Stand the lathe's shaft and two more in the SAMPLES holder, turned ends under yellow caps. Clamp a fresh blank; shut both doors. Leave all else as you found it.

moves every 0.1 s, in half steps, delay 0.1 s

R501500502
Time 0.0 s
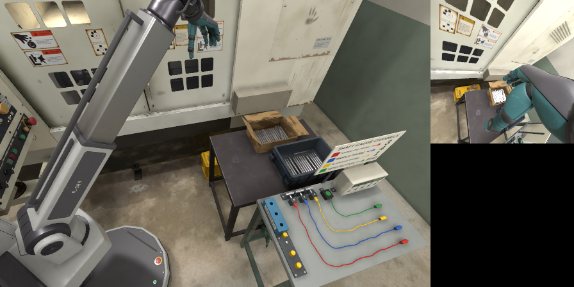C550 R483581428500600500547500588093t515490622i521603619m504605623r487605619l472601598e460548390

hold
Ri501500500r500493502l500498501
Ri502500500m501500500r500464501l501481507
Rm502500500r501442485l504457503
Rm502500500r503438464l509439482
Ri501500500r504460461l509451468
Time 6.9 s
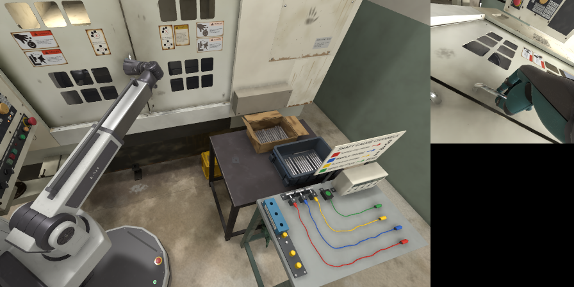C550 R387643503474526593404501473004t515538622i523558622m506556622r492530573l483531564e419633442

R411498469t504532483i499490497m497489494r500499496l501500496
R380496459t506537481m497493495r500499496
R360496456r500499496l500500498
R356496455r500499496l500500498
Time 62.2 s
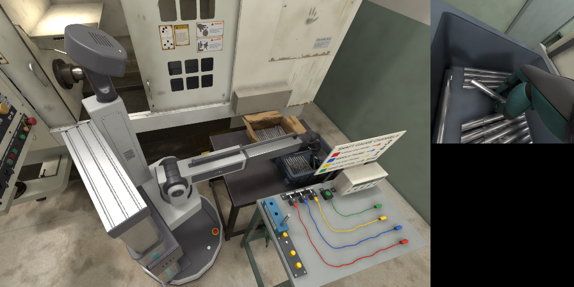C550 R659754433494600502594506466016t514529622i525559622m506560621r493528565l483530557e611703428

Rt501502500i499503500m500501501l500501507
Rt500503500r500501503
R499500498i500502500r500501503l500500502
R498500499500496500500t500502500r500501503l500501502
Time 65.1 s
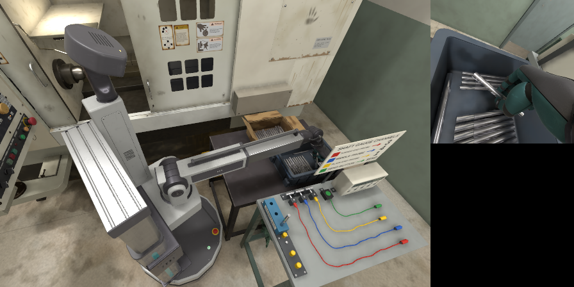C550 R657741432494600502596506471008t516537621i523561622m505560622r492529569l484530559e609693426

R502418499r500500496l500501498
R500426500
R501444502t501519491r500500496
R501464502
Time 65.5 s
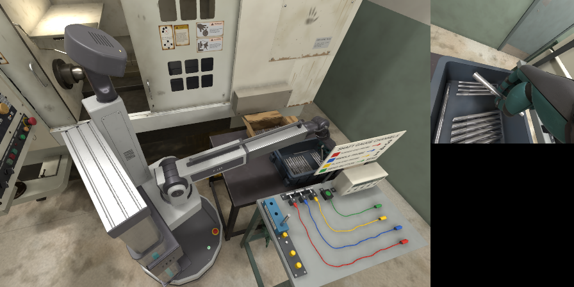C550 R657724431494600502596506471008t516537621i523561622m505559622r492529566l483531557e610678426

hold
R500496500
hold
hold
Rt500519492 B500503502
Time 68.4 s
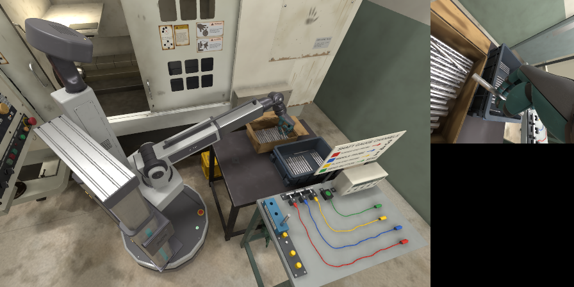C550 R601713452489594467599510494009t515537621i523561622m505560622r492529565l483531556e558668458

R469474382469496506500
R469474382469498506500
R469474380470498506500
R469476380471496508500
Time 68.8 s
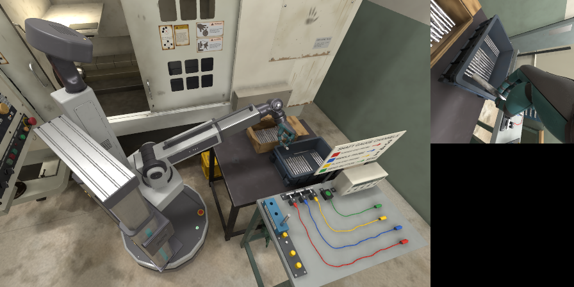C550 R594707425486583447599513494009t515537621i523561622m505560622r492529565l483531556e552667443

R469476380469496508500
R471474381469498506500
R471474381469498506500
R469474380469496506500
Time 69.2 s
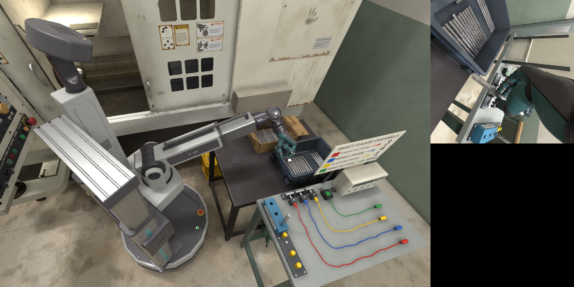C550 R588702398484569430599516493009t515537621i523561622m505560622r492529565l483531556e546667428

R469476382471496508500
R471478379471498508500
R471478379469498506500
R471478379469498506500
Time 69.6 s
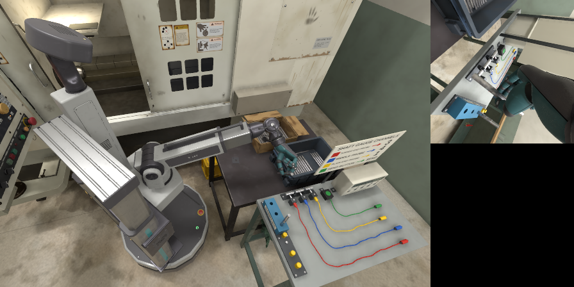C550 R581696371483552416598519492008t515537621i523561622m505560622r492529565l483531556e540668411

R471480379469498506500
R471482381469498506500
R473490389471498508500t499518492i500491498m500487494
R475502405475498507500
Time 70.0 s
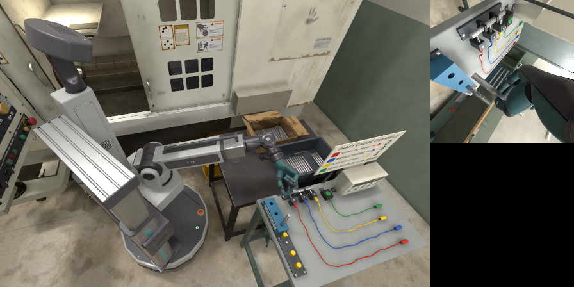C550 R575691345482532407597521489008t515537621i523561622m505560622r492529565l483531556e534672395

R485518444
R497530482
R502520499
R501508502498500501500
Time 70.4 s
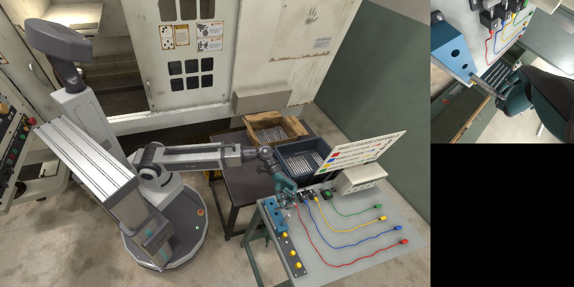C550 R572695334483523404597522488008t515537621i524560622m506560623r492529565l483531556e531679386

hold
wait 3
R499498504
hold
hold
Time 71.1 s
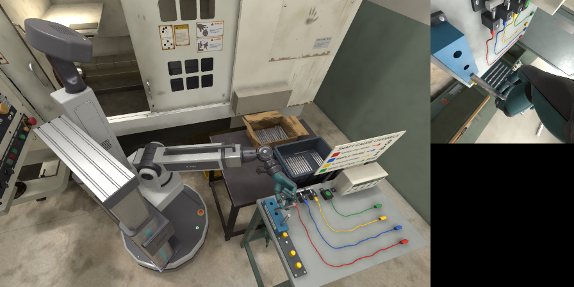C550 R572696334483523404597522488008t515537621i524560622m506560623r492529565l483531556e530680386

R501498504
hold
R501498502
R500504500499500498500t501519492
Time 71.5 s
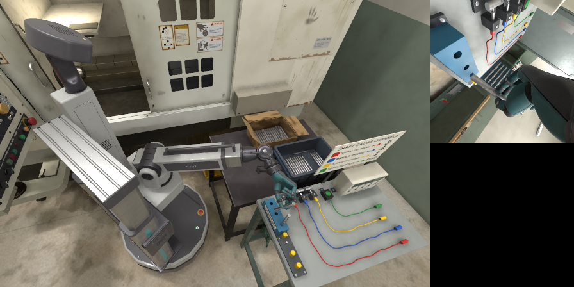C550 R572696335483523404597522488008t515537621i524560622m506560623r492529565l483531556e530680386

R502516501500502494500
R504526501499504490500
R504530499499504490500
R505526497500502492500
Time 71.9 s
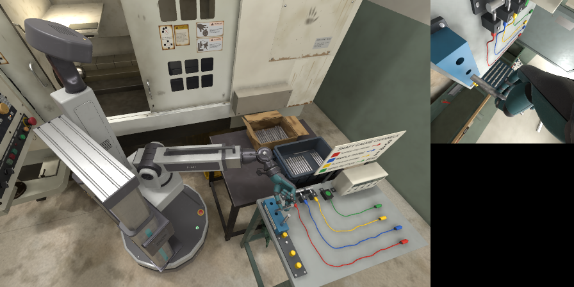C550 R573700334482524405597517486008t515537621i524560622m506560623r492529565l483531556e530683386

R504514493
R502506493
R503502497498500501500
R503500503496500499500
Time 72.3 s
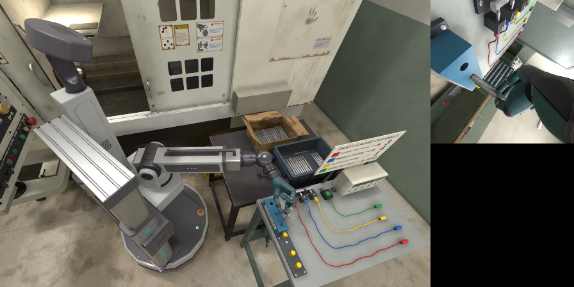C550 R573703333482524405598514485008t515537621i524560622m506560623r492529565l483531556e531687385

R500500506493498498500
R498502507493498498500
R498502507493500498500
R500502506493502498500
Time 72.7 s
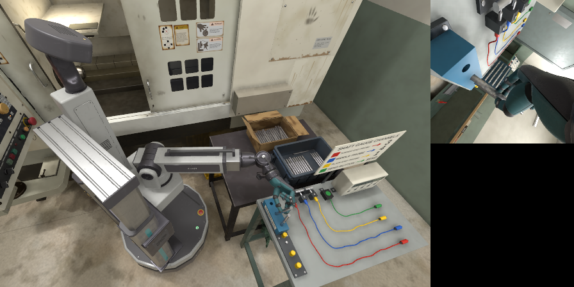C550 R573703333483520404598512485008t515536621i524560622m506560623r492529565l483531556e530689386

R500502506491500498500
R498502507493500496500
R498502507493500496500
hold
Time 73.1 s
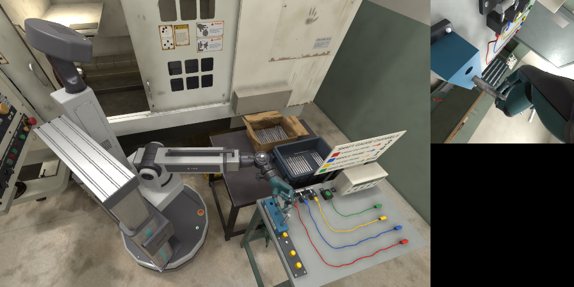C550 R573704334483515403598509484008t515536621i524560622m506560623r492529565l483531556e529692387

R501500504
hold
hold
R499500504496500499500
R500502506493500498500
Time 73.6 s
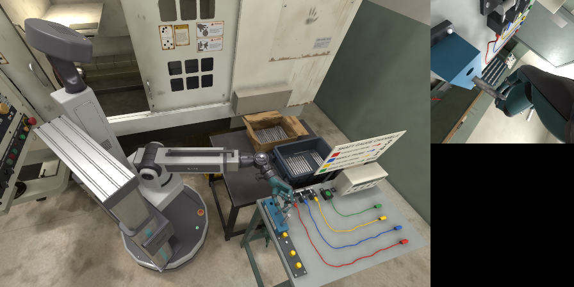C550 R573704335483514402598508484008t515536621i524560622m506560623r492529565l483531556e529693388

R498504507493500498500
R498504507491500496500
R498506509491500496500t502519492i498492497
R498508509491500496500
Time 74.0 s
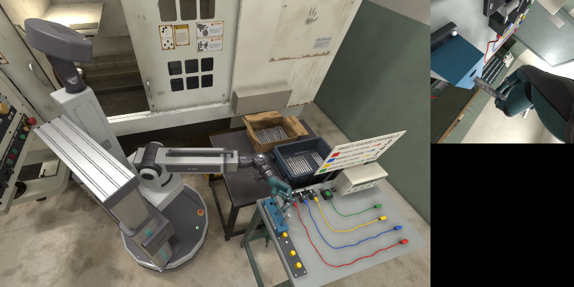C550 R572704336483509402599505484008t515536621i524560622m506560623r492529565l483531556e528697389

R498508509489500497500
R498512509491500496500
R498520507493500498500
R499524504496500499500
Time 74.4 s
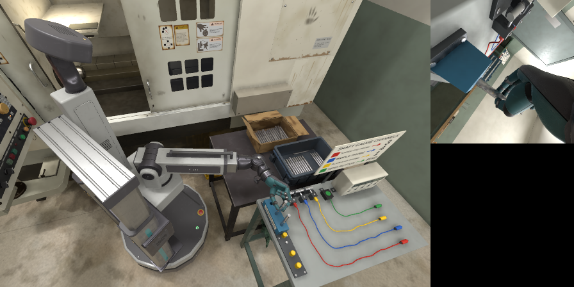C550 R572707337484502401599501484008t515536621i523560622m506560623r492529565l483531556e527702391

R501526502498500499500
R501524502
R501514502
hold
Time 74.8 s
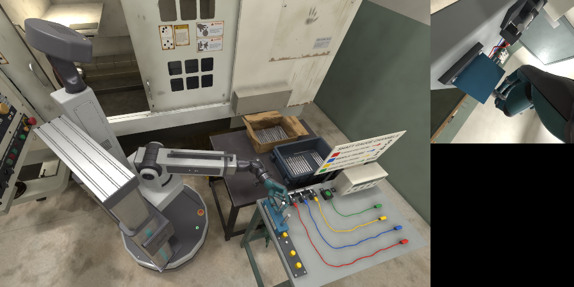C550 R571712337484500401599500484008t515536621i523560622m506559623r492529565l483531556e527707391

hold
Rt502515494i499494498m499490495
Rt500505499i500498500m500496499r500500499
Rt500499500i500501500m500501500r500501500
Rr499500500
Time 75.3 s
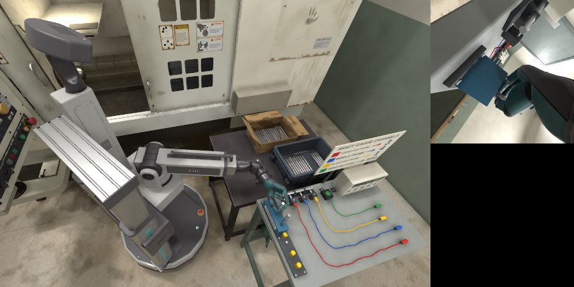C550 R571713337484501401599500484009t515536622i523560622m506560623r492529565l483531556e527708391

Ri500501500m500501500r500500499
Rt500500499r500500499
R501500504
R503498512
